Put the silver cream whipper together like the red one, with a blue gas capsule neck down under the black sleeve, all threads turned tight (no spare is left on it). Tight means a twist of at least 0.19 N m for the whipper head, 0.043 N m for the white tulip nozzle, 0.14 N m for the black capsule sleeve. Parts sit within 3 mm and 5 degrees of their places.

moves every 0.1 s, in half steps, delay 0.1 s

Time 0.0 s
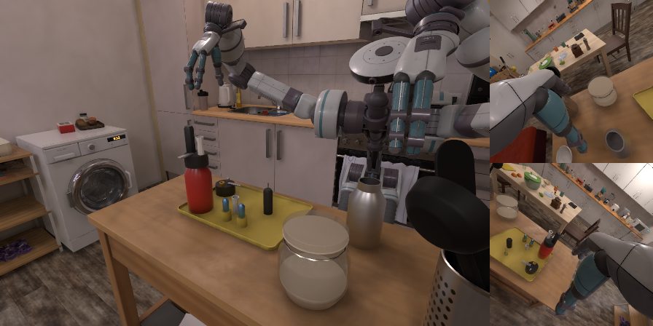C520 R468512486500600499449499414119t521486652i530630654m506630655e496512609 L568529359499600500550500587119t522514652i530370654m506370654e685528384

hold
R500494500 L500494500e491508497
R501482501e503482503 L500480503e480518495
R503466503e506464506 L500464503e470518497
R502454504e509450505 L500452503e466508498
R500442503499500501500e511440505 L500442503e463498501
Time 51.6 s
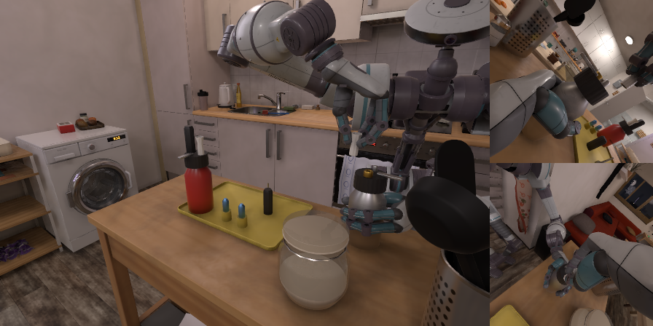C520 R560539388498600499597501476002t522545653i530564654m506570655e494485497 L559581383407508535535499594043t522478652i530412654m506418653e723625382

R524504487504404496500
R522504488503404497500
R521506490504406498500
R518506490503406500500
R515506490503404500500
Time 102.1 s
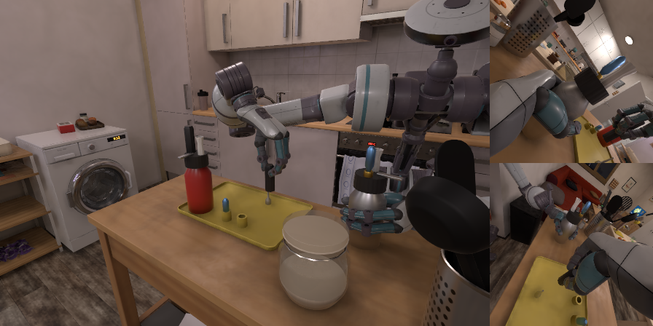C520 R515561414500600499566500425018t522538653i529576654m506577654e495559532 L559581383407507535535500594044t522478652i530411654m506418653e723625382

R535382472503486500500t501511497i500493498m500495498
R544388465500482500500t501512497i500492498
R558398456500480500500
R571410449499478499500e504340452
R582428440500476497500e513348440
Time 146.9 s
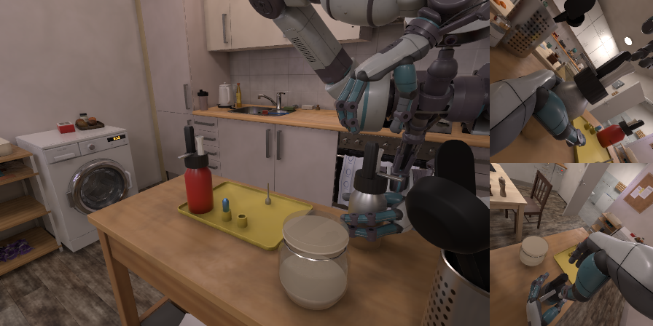C520 R564528378501600498400501506060t521518653i530598654m506598654e521450461 L559581383407507535535500594104t521505653i530380655m506382655e723625383

R519456521500418500500e451534575 L500498500i500499500
R522458526500418500500e448542578 Lt500498500
R526460530500422500500e452546573 L501498499
R531464535500432500500e461542562 L510496495e510492493
R532466533500446500500e470534549 L521492492e524486489
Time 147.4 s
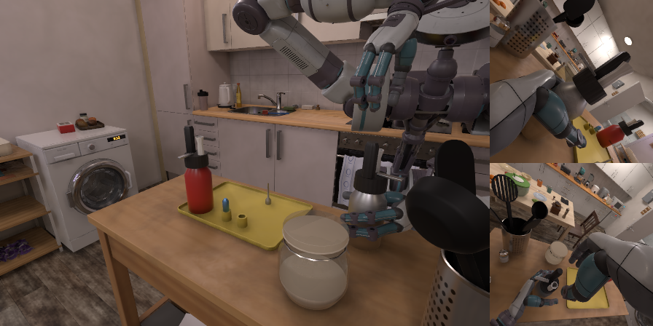C520 R570517384500600500421499439060t521518653i530598654m506598654e510459480 L559580383407507535535500594108t521506653i530378655m506378655e723625382

R528478529501466499500 L538486486e539480488
R522488521501482499500 L553478479e553472484
R513494510 L564462470e566456474
L567448464e568442466
R500500500 L564430459500500500500e564428456
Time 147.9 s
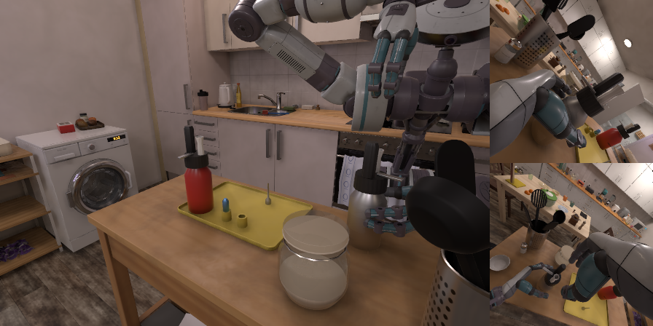C520 R575512390499600500436499423060t521518653i530598654m506598654e506463487 L572573378407507535535500594108t521506653i530378655m506378655e734618378

L557420457e557422452
L550422459e548422455
L541432465e543432463
L530452474e530450477
L518470484e519468488
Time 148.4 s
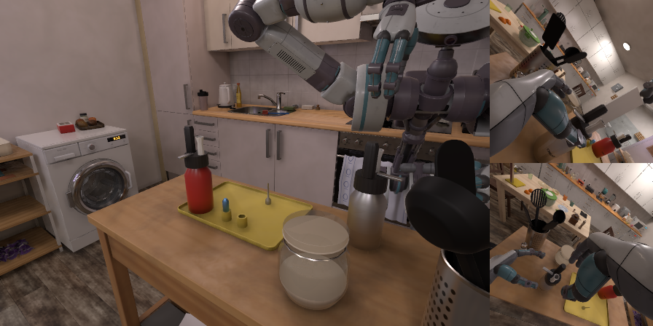C520 R575512390500600500436500423060t521518653i530598654m506598654e506463487 L585555368407507535535500594108t521506653i530378655m506378655e749599367

L508488494
L501496499
hold
hold
hold
hold
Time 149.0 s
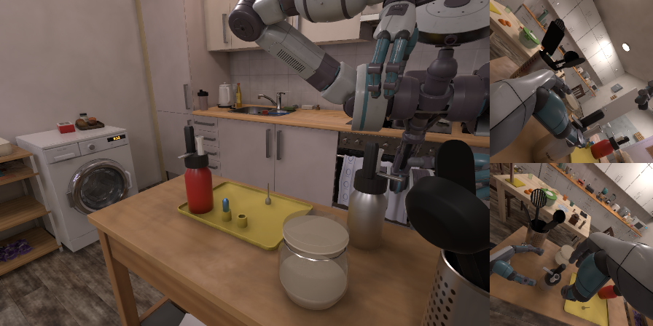C520 R575512390500600500436500423060t521518653i530598654m506598654e506463487 L587552366407507535535500594108t521506653i530378655m506378655e751595366

hold
R501498501
hold
hold
hold
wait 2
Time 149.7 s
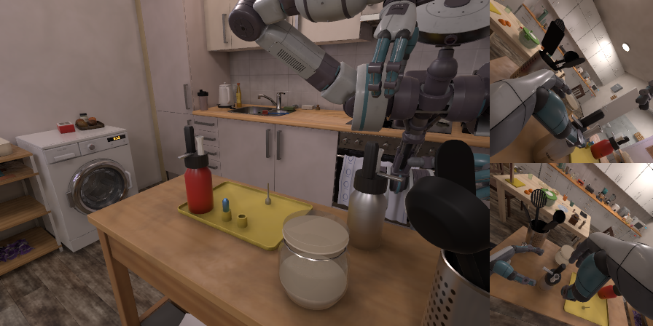C520 R576512390500600500436500423060t521518653i530598654m506598654e506463487 L587552366407507535535500594108t521506653i530378655m506378655e751595366

hold
hold
hold
hold
hold
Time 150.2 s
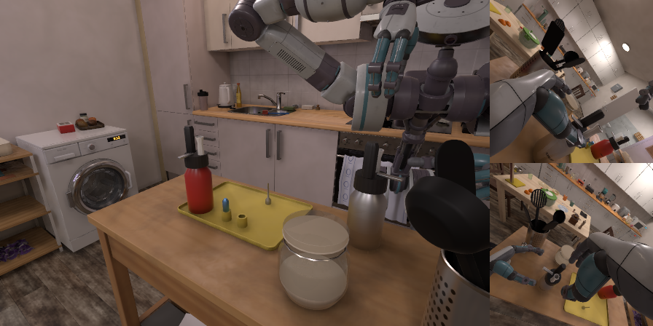C520 R576512390500600500436500423060t521518653i530598654m506598654e506463487 L587552366407507535535500594108t521506653i530378655m506378655e751595366

done
